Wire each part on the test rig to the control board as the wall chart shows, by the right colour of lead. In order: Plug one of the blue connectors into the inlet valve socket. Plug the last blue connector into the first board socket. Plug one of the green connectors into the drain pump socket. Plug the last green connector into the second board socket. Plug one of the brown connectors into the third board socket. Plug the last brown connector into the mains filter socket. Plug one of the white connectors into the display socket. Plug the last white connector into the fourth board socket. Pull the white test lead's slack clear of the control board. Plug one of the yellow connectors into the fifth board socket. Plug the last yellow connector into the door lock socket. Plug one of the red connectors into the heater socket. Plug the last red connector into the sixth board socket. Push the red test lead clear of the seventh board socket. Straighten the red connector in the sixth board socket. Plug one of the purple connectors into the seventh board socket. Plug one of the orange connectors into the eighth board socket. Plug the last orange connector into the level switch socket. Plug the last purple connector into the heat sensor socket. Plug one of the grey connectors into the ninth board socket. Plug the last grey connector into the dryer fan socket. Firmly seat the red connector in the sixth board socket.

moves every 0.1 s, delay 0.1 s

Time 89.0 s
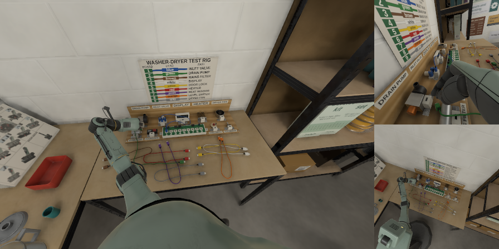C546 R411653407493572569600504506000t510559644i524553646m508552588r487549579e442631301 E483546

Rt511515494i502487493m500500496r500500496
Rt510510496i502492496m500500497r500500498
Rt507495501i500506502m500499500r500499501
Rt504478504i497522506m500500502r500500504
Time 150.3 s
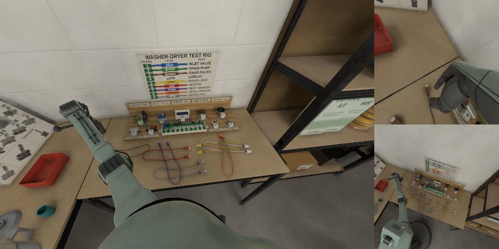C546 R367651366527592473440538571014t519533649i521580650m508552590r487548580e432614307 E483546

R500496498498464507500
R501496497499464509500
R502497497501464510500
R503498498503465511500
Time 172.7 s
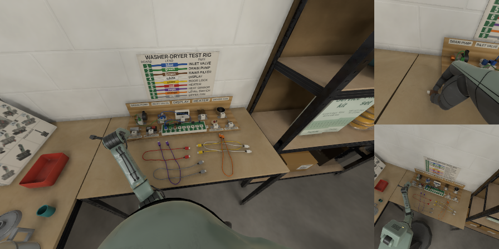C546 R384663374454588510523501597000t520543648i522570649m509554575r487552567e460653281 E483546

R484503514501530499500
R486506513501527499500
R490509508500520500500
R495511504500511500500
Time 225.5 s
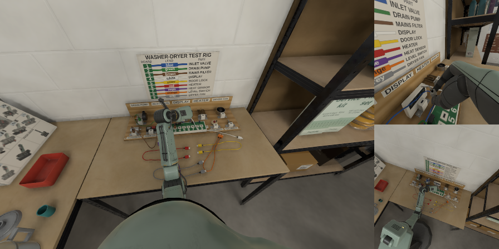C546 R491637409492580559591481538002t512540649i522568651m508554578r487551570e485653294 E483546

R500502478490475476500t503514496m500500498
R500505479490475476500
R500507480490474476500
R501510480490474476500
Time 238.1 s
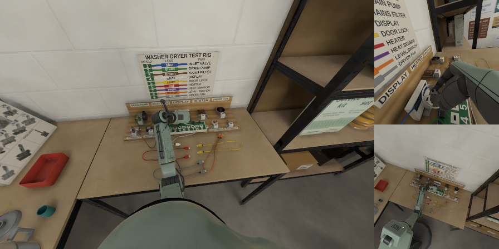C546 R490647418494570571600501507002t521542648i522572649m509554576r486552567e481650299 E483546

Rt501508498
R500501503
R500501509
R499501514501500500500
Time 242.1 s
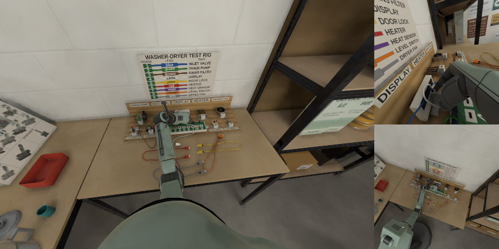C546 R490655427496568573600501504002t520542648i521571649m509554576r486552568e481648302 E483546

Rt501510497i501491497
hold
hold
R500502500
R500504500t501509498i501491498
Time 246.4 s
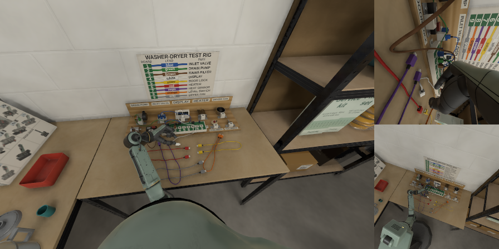C546 R477658373581559498504498600015t519532648i521580650m508553590r487549580e473658279 E483546

hold
hold
R500500500
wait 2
R501499500500499504500
R502500499500497508500
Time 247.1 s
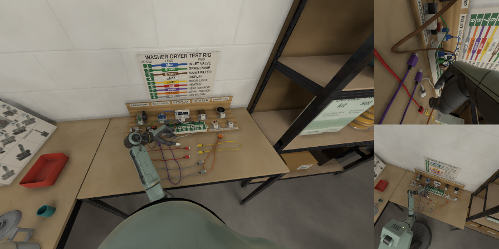C546 R477658373580560498504498600015t519532648i521580650m508553590r487549580e474659279 E483546

R504501499500496512500
R505503499500496514500
R506505499500497515500
R506508498499497514500
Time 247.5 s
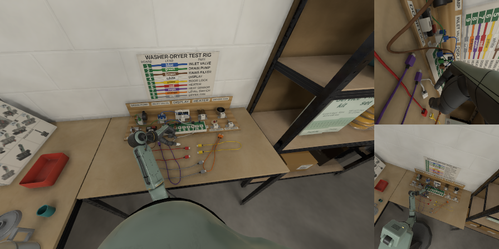C546 R478660373568574502499498600015t519532648i521580650m508553590r487549580e478660277 E483546

R505511498499498510500
R504513499500499505500
R503512500
R502509500
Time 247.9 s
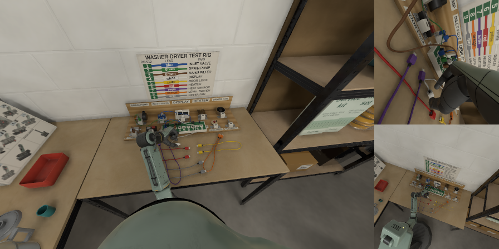C546 R480665373558581503497499600015t519532648i521580650m508553590r487549580e482662274 E483546

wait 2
R500500500t500501500i500499500
Rt500500501
Rt501506499i501494499m500500498r500500498
Rt500501500i500499500m499500500r500499500
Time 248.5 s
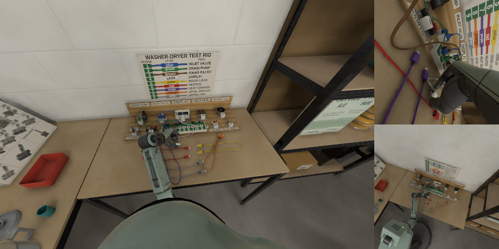C546 R480667373558581503497499600014t519533649i521579650m508553590r487549580e482662273 E483546

Rt500502500i500499500r500499500
Rt501509498i501492498m500500498r500500498
Rt500499500i499500500m501500500r500501500
Rt500500501i500499501m500500501
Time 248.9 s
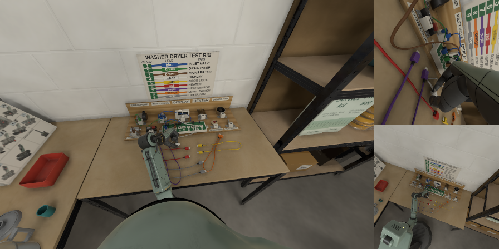C546 R480667373558581503497499600004t520539647i521573649m508553588r487548578e482662273 E483546

Rt499500500i500501500m500500501
Rt501512497i502490497m500500497r500500498
Rt499500500i500500501m500500501r500500501
Rt500497501i499505501m500500501
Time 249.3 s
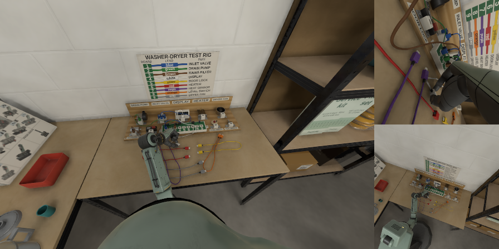C546 R480667373558581503497499600001t520541647i522571649m508553588r487549578e482662273 E483546

Rt500505499i500496498m500499500r500500499
Rt502519495i503483494m500500496r500500496
Rt503524492i504478492
Rm500500496r500500497
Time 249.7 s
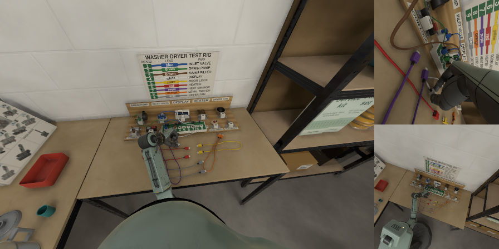C546 R480667373558581503497499600000t520544647i523570648m508552586r487549576e482662274 E483546

Ri503481493m500500496r500500497
Rm500500496r500500497
Rm500500496r500501497
Rm500500496r500501497
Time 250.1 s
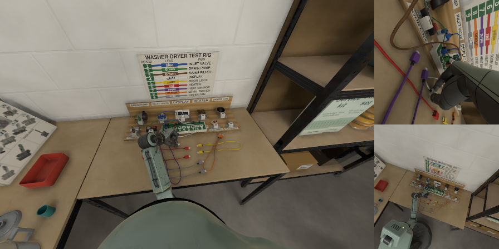C546 R480667373558581503497499600000t520544647i524569649m508553581r487549573e482662274 E483546

hold
Ri501481492m500501497r500501497
hold
hold
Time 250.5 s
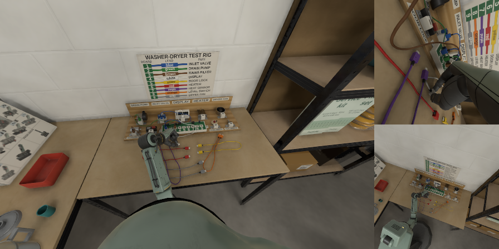C546 R480667373558581503497499600000t519544647i522569649m508553577r487551569e482662274 E483546

Rt504520492m500501499r500501498
R501499500500499500500
R503493501500497500500
R507488504500494500500
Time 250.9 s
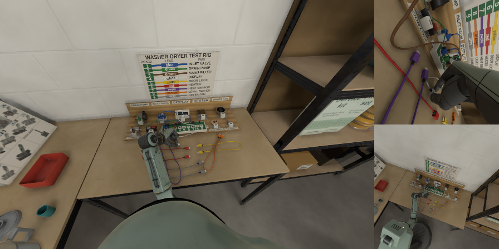C546 R481666373558581504494499600000t520544647i522569649m508554576r486551567e482662273 E483546

R517489509500485500500
R526494514500476501500
R530502515500474501500
R528508513501476500500
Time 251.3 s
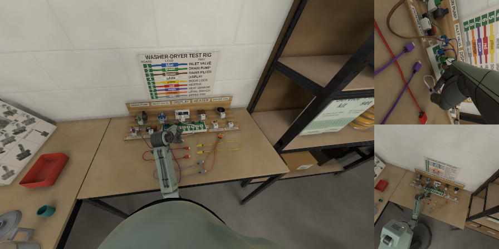C546 R490663379554582521465500594000t520544647i522569649m508554576r487551567e489663272 E483546

R518512508501484500500
R508512504501493500500
R502508501
R501504500
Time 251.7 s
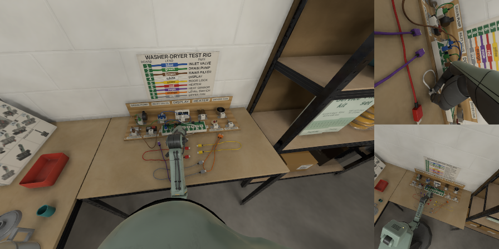C546 R495667382550581530451499587000t519544647i522569649m508554576r487551567e493664268 E483546

hold
hold
R500500501500500500500
hold
hold
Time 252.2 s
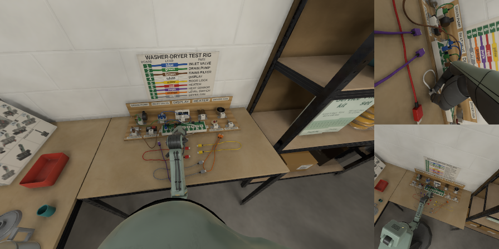C546 R495667382550581530451498587000t520544647i522569649m508554576r487551567e492664268 E483546

R500501500
hold
Rt502513496i502487496
Rt501503499i501497499
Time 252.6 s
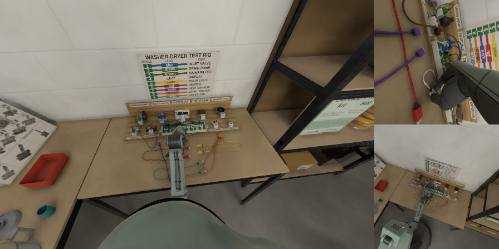C546 R495667382550581530451498587000t520544647i522569649m508554576r487551567e492664268 E483546

Rt500499500i500501500
hold
hold
Rt501500500i500501500
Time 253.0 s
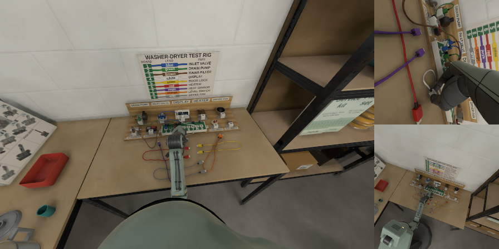C546 R495667382550581530451498587002t519542648i522571649m508554576r487551567e492664268 E483546

Rt500497500i499503500
Ri499504500
Rt500497500
Rt501499500i500501500
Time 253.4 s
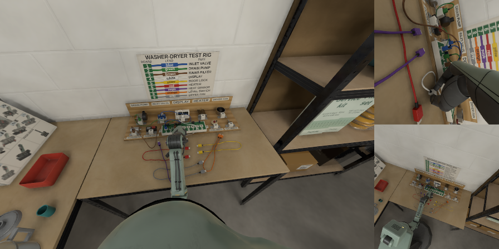C546 R495667382550581530451498587006t519539648i521574649m508554576r487551567e492664268 E483546

R500496500t501497500i500501500m500498504r500498505
R500486499t500497501i500502501m500499504r500498506
R499473499500502499500t500497501m500499508r500500508
R495459499502507494500t500498501i500502501m500500505r500499507
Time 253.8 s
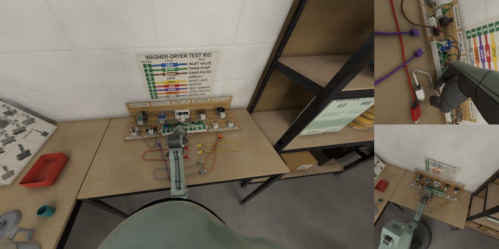C546 R495663382551581530451498587010t520536648i521577650m508553580r487550572e492663271 E483546

R492460499504511490500r500499506
R492489499505511489500t500499500i499501500m500500503
R494514499504509491500t500498500i499502500
R497520499502505495500m500500503
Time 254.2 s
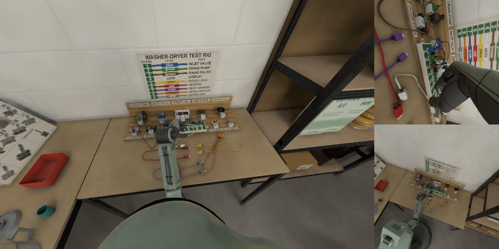C546 R493653381565572526464498593012t520534649i521578650m508552585r487549579e487662273 E483546

R499514499501501498500m500500503
R500507500
Rm500500502
R500501500
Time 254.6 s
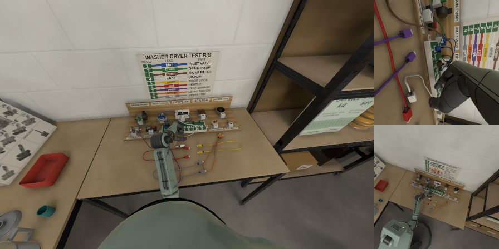C546 R492658381567569525467498594014t519533649i520580650m508552589r487549579e487663271 E483546

hold
hold
R497490495500500499500
R493480489500501497500
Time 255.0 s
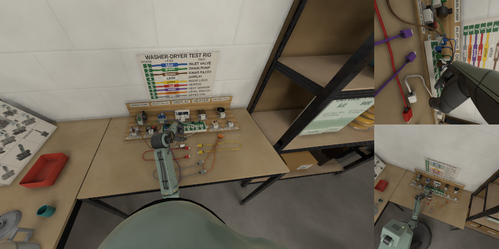C546 R492656380568569525466498594014t519533649i520580650m508552589r487549579e487663271 E483546

R486480479502502494500
R480488470503503491500
R483505474503503492500
R490519486502502495500
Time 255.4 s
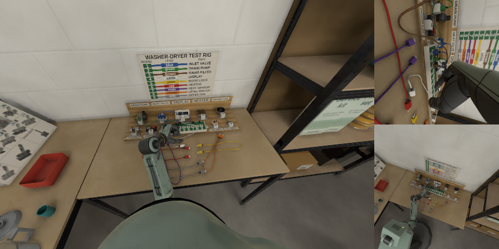C546 R486652370575561526469497595014t519533649i520580650m508552589r487549579e485664265 E483546

R497522495
R499515498
R499507499
hold
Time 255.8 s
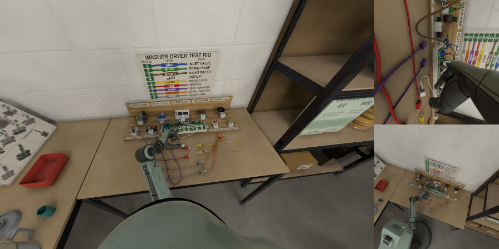C546 R485658368577559525470498595014t519533649i520580650m508552589r487549579e486665260 E483546

hold
hold
hold
R498508499t500503500i500496500
